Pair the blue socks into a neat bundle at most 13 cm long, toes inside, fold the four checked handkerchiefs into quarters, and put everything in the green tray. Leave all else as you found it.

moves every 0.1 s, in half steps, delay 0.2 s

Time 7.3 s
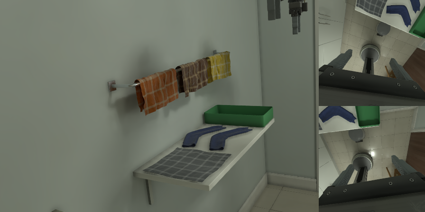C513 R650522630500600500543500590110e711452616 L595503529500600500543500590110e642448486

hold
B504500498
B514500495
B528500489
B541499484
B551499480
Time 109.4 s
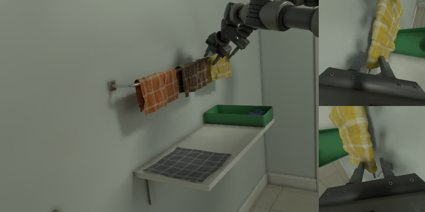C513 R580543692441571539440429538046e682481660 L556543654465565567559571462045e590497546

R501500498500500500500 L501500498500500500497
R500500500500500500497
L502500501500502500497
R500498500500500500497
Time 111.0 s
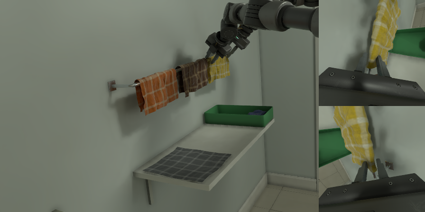C513 R581543692441571538440430538024e682481660 L556543653466566567559571462024e589497545

hold
R498498499500500500497 L500498500500500500497
R498500499 L500498500
L500500500500500500497
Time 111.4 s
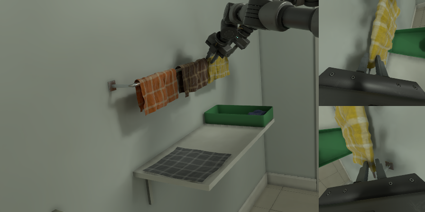C513 R581543692441571538440430538018e682481660 L556543653466566567559571462018e589497545

hold
hold
hold
R500500500500500500497 L501500498500500500497
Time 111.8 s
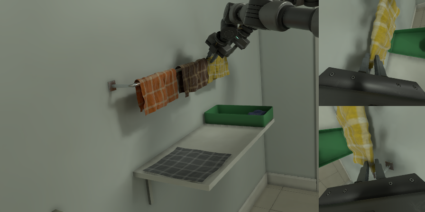C513 R581543692441571538440430538018e682481660 L556543653466566567559571462015e589497546

R500500500500500500496 L501500498500500500508
L501500498500500500508
R501498498500500500497
hold
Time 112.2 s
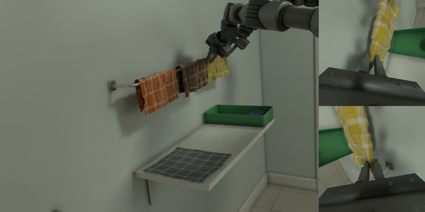C513 R581543692441571538440430538014e682481660 L556543653465565567559571462014e589497545

hold
R500498500500500500496
R500498500500500500508
hold
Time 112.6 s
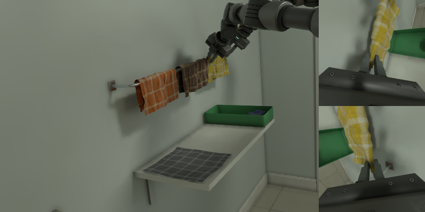C513 R581543692441571538440430538014e682481660 L556543653465565567559571462014e589497545

hold
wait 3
R501500498502500501510 L500498500500500500510
R502502497502500501508 L497496500500500500508
R505504496
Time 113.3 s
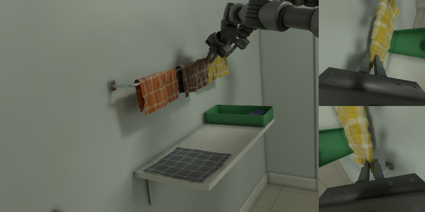C513 R580543692441571538440430538021e682481660 L556543653465565567559571462014e589497545

R504504498 L496494502
hold
R501502498
R500502500 L497500500
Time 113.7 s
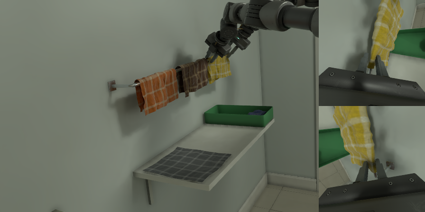C513 R581544692440571538440429538022e683482660 L555542654465565567559571462022e590497546

R497504500 L494502501
R496506502 L494504501
R496506502 L495504504
R496506502e495514504 L495504504
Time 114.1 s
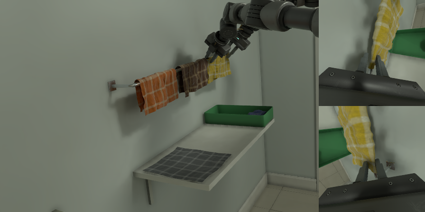C513 R581544692440571538440429538022e683482660 L555543654465565567559571462022e591498547

R497506500e496516505 L495504504
R498506503e498512503 L496504502
R498506503e494506501 L496502502
Re497504500
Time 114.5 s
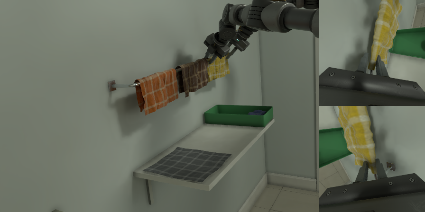C513 R580545692440571538440429538023e682485661 L554544655465565567559571462022e592499548

hold
hold
R501500498498500499497
R500500500498500499509
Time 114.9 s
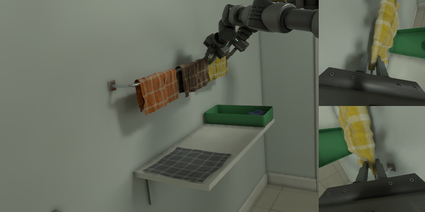C513 R580546693440571538440429538023e682485661 L554544655465565567559571462023e593499548

hold
R500500500500500500508 L500500500500500500497
R498498499 L501502498500500500496
R497496500 L501504498
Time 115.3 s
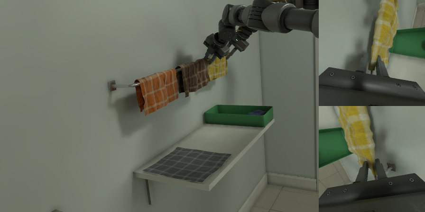C513 R580546693441571538440430538022e682485661 L554544655465565567560571462022e593499548

R496496502 L501502498500500500497
R496496502500500500497 L501504498
L501502498500500500497
R498498499500500500497
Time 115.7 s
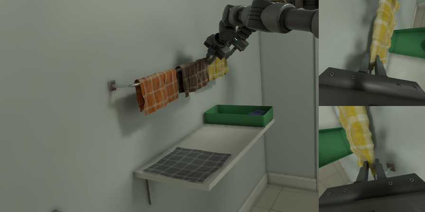C513 R579545693441571538440430538017e681485661 L554545655466566567560571462016e592499547

L500500500
R501498498502500501497 L501498498
R502496497 L502496497
R504494495500500500500 L505494496
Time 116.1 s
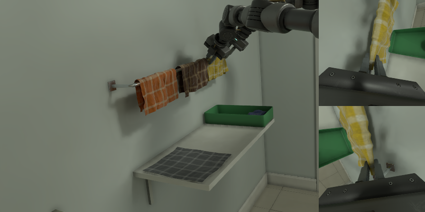C513 R579545693441571538440430538014e681485661 L554545654466566567560571462014e591499547

R506492495 L506492495
R508488493 L508490493
R509488491 L508488493
R510488493 L508488493
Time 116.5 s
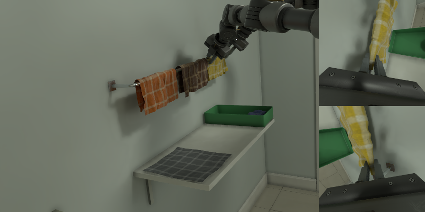C513 R579544693441571538440430538014e682484661 L555544654466566567560570462014e590498546

R509488494 L508490493
R509490494 L508490493
R508490493 L506492495
R508490493 L506492495
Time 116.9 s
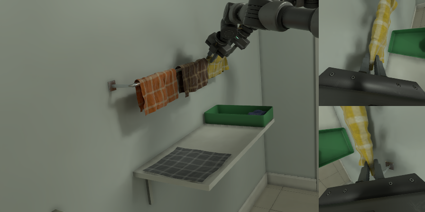C513 R581543692441571538440430538014e683483661 L556543653466566567560570462014e589497545

L506492495
R505492496 L506492495
R505492496
R505492496 L504496495
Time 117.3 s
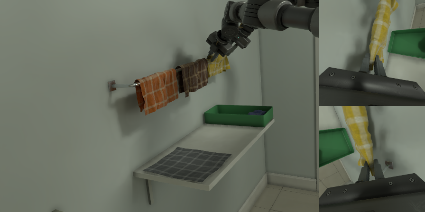C513 R582542692441571538440430538014e684483661 L557541653466566567560571462014e588496544

L502496497500500500497
R501498498500500500497 L502496497500500500496
R501500498 L503498500500500500508
R502498497 L501498498500500500497
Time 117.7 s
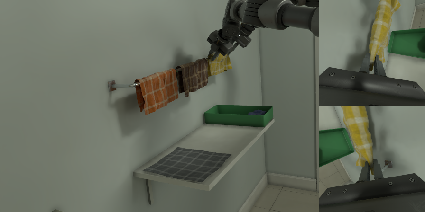C513 R582541691440571538440429538012e685482661 L558540652466565567560571462011e588495544

R501498498500500500497
R501496498 L501498498
R504504498 L501498498
R503504500 L503498500
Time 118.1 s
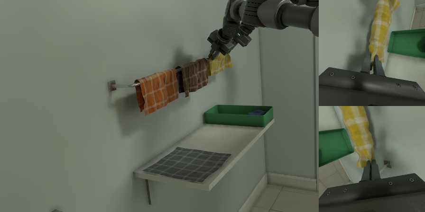C513 R583539690440570538441429538002e685482661 L558540652465565567560571462010e587495544

R503502500
L501498498500500500496
R503500500 L501496498500500500508
R503498500 L502496497500500500497
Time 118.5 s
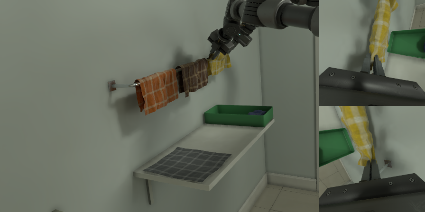C513 R583540690440571538440429538002e686482661 L558540652465565567560571462008e587494543

R501496498 L504496498
R502496497 L504496498500500500497
R502496497 L502496497500500500497
R504496498 L502496497
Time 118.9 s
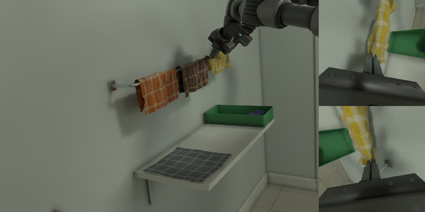C513 R584539690440571538440429538002e686481661 L559539651465565567559571462002e587494543

R504494498 L502496497
R504494498 L504496498500500500508
R502496497
hold
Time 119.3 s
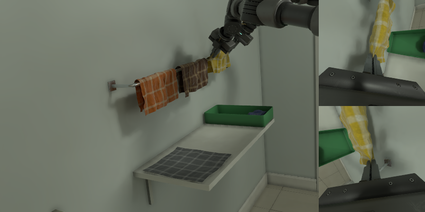C513 R585538690440571538440429538002e687481661 L560538651465565567559571462002e586493542

hold
hold
hold
hold
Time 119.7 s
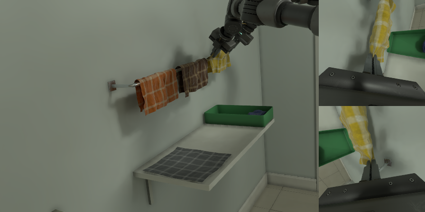C513 R585538690440571538440429538002e687481661 L560538651465565567559571462002e586493542

hold
hold
hold
R503488500500500500497 L502488497500500500505
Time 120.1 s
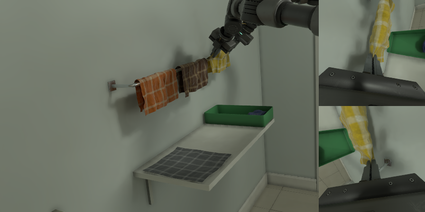C513 R585538689440571538440429538002e687481661 L560538651465565567559571462002e586493542

R507474498 L505474494
R515458493500502500500 L511460488
R521452488500502500505 L519450484e503460490
R529448481 L526448477498500499500
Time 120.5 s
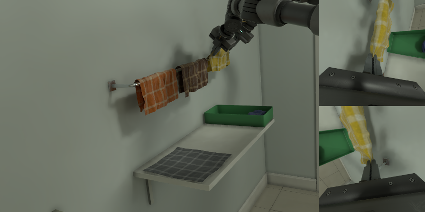C513 R585535689440571538440429538002e688480661 L560535650465565567559571462002e586491542

R535450476500500497500e529466491 L532448469497500498500
R544454467496500495500e533462489 L540454462495500496500
R547460460498500493500 L543460455496500495500
R546474454496500492500 L542474449495500494500
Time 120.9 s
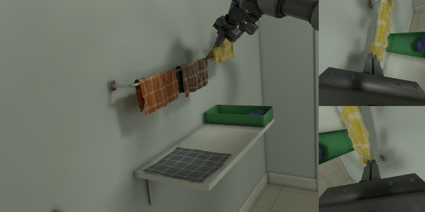C513 R593524685442572538440431539002e695472659 L567524644466567566560569461002e585481537

R540490452496500492500 L534490446496500492500
R530510445494500491500 L527510443494500491500
R520526438494500491500 L519526437494500491500
R509536433494500491500 L508538431493500492500
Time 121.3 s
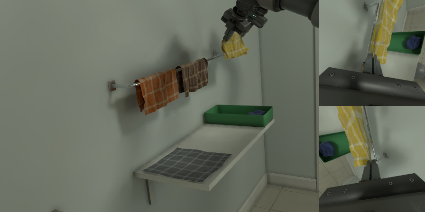C513 R601520676445575536437434540002e699469658 L574520635469569565563566459002e582477532

R501544431494500491500 L500544428494500491500
R490546439494500491500e461494489 L491546437494500491500
R482546447496500492500e455496487 L483546448493500492500e460520463
R477550456495502494500e451502489 L477548456495500494500e463520466
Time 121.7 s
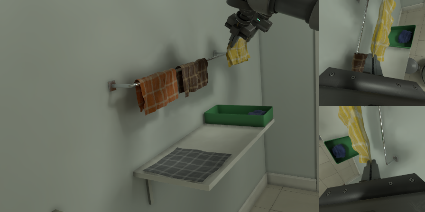C513 R602529661450580533433440543002e694468656 L576529620473574562567560457002e570480522

R475552460496500495500 L475550460496500495500
R472552460496500495500 L472552460496500495500
R471552459496500495500 L471552459496500495500
R471556459496500495500 L471556459496500495500
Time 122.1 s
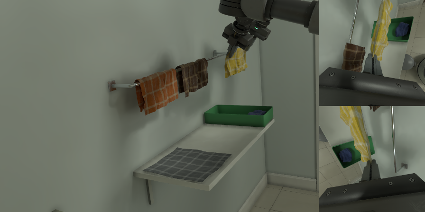C513 R597539652453583531430444545002e684469654 L571539612476577560569556455002e563486515

R471558462498500496500 L472558460496500495500
R471560464498500496500 L470558463496500495500
R473560466496500495500 L471560464496500495500
R472560467e447524484 L472560467496500495500
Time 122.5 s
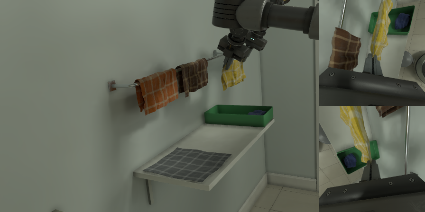C513 R591551644456585529429447546002e672474652 L565551603479579558571553454002e556494508

R472560470498500496500e449526482 L472562467498500496500
R474560471498500496500e452530485 L472560470498500496500
R476562472496500495500e453536486 L474562471496500495500
R476560478496500495500e458536487 L475558477496500495500
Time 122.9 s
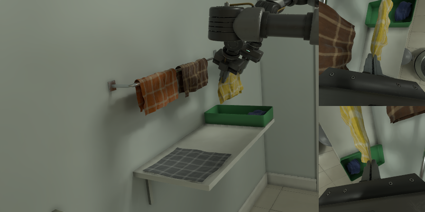C513 R586562639458587528427450547002e664477650 L560562598481580556573550453002e552501503

R476560482496500495500e461536486 L474558481498500496500
R471558486 L471558486498500496500
R464558491497500498500 L464558489498500496500
R459558495498500496500 L458558494498500496500
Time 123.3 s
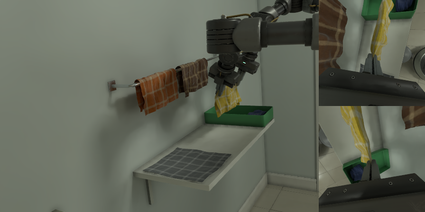C513 R580576634462589525425454548002e653487646 L554576593484582555574546452002e549511496

R457558501 L456558500498500496500e500528497
R460558508500500497500 L458560504
R462558512497500498500 L463556510497498498500
R471552513 L472552512
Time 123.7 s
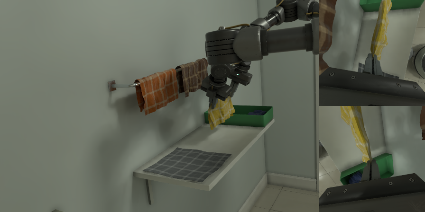C513 R571588634464590524424457549002e645497642 L545588593487584553576543451002e549518495

R479544515500500500500 L479544512
R487532511 L486532509
R491520506e489512492 L491520506
R496510505 L496510502
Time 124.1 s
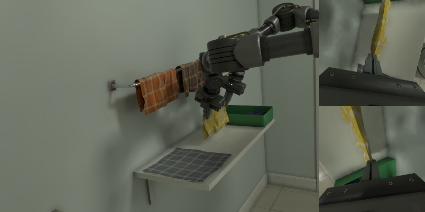C513 R566598636465591523424458549002e641505640 L540597595487584552576542451002e550524499

hold
hold
hold
L498498499
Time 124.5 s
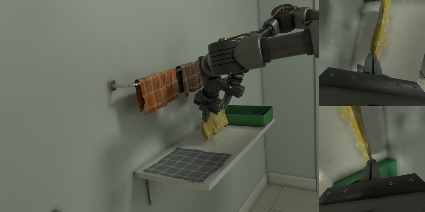C513 R566599637464591523424458549002e640505639 L539599595487584552576542451002e550525499

hold
hold
hold
hold
R501504498 L501504498
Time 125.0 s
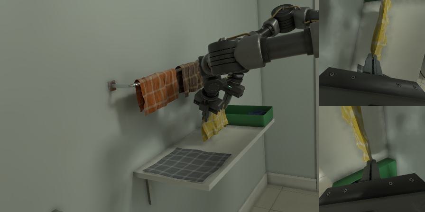C513 R565599637464591523424458549002e640505639 L539599595487584552576542451002e550525499

R504510498502500501500 L504508498502500501500
R506516495503500502500 L506514495503500502500
R509518494502500504500 L509518494504500505500
R510520493504500505500 L512522494504502505500
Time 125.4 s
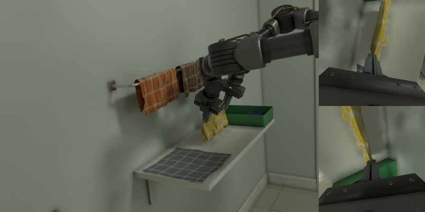C513 R566601636464590524424456549002e640506639 L540600595486584553576544452002e550526498

R513522492504500508500 L515522493504502508500
R515522489506500509500 L515520489506500509500
R518520489507500510500 L518520489507500510500
R519518487507500510500 L518518486507500510500
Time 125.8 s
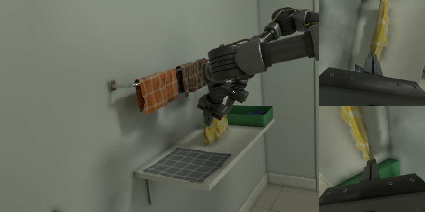C513 R568605634459587526427451547002e642510641 L542605594482581556573549453002e550530495

R519516487507500510500 L519516487507500510500
R518516489506500509500 L519516487506500509500
R518518489506500509500 L518518489506500509500
R518518489507500510500 L518518489506500509500
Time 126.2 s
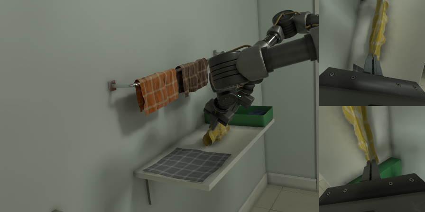C513 R572608632453583531430444545002e643513643 L546608591476577560569556455002e549535491

R518518489507500510500 L518518489507500510500
R518518489506500509500e512534511 L518516489507500510500
R519518487506500509500e512536511 L519518487506500509500
R520516490507500510500 L519516487506500509500
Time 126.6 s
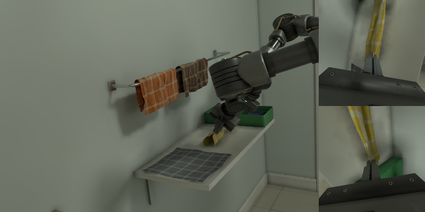C513 R576612629447578534434437542002e644518644 L550612589471572563565563458002e550539488

R518516489507500510500 L518516489507500510500
R518516489506500509500 L519516487507500510500e504520488
R519516487506500509500 L518518486506500509500e503516490
R521516488506500509500e512534507 L519516487506500509500
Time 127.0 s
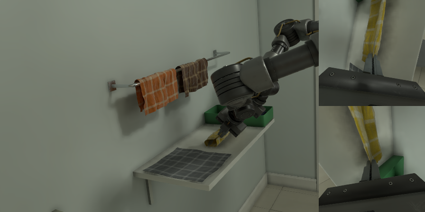C513 R580616627442572538439431539002e645523644 L554616586466567566561569461002e551544485

R521518488504500508500e519542509 L519516487504500508500
R521516488504500508500e515536506 L521516488505500506500
R519516487505500506500 L519518487504500505500
R517514487504500505500 L517514487504500505500
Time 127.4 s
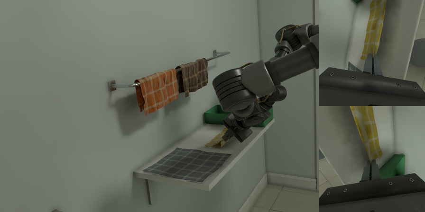C513 R584619625438568540443426537002e648530646 L558619584463563568557574463002e551548483

R514512491502500504500 L514510491504500505500
R512510494 L512508494
R508506496502500501500 L508506496
R504502498502500501500 L504504498502500501500
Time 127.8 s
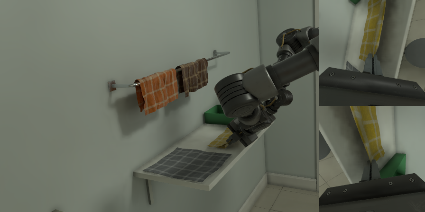C513 R587622622436565541445424535002e648533645 L561622582461560569555576465002e553551482

hold
R500500500
hold
hold
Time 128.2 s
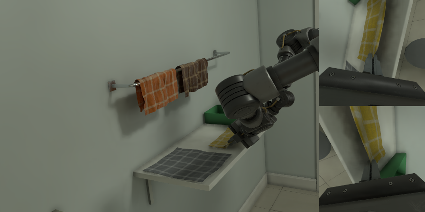C513 R588622622436565542446424535002e648534645 L561622581460560570554577465002e553551482

R500500500500500500512 L500498500500500500511
hold
hold
hold
R503498500 L502500497
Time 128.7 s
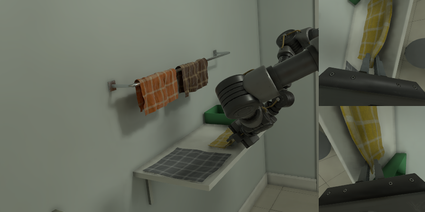C513 R587622622436565542446424535014e648534645 L561622581460560570554577465013e553551482

R507498498 L505498494
R513496492 L508498489
R517494487 L511494481
R523492485 L513492475
R526490482 L516488472
